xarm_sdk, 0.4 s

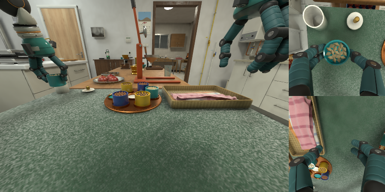R 424 -217 168, 0 0 -100, -100 -1 0, 71, tips 0 -45 145, 12 44 146, -12 44 147. L 600 373 98, 23 0 -97, -1 -100 0, 50, tips 0 34 145, 12 -33 147, -12 -33 146. Base. Head 0 22. Camera 190 0 180, 93 0 -38, 0 -100 0
right.set_servo_cartesian([424.0, -217.2, 168.0, -179.8, -0.2, -89.7])
right.set_gripper_position(481)
right.move_thumb(0.0, -44.8, 145.4)
right.move_index(11.5, 43.6, 146.4)
right.move_middle(-11.5, 43.7, 146.5)
left.set_servo_cartesian([600.4, 373.2, 98.1, 179.9, -13.6, -0.6])
left.set_gripper_position(340)
left.move_thumb(0.0, 34.3, 145.3)
left.move_index(11.5, -33.4, 146.5)
left.move_middle(-11.5, -33.2, 146.3)
base.move(0.0, 0.0, 0.0)
head.move(-0.1, 22.0)

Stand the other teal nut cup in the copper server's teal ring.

right.set_servo_cartesian([423.9, -217.1, 167.9, -179.8, -0.2, -89.7])
right.set_gripper_position(484)
right.move_thumb(0.0, -45.1, 145.4)
right.move_index(11.5, 43.9, 146.4)
right.move_middle(-11.5, 44.0, 146.5)
left.set_servo_cartesian([599.5, 308.0, 98.0, 179.8, -13.5, -0.6])
left.set_gripper_position(239)
left.move_thumb(0.0, 20.7, 142.3)
left.move_index(11.5, -21.8, 144.5)
left.move_middle(-11.5, -21.6, 144.3)
base.move(0.0, -0.1, 0.0)
head.move(0.0, 21.9)
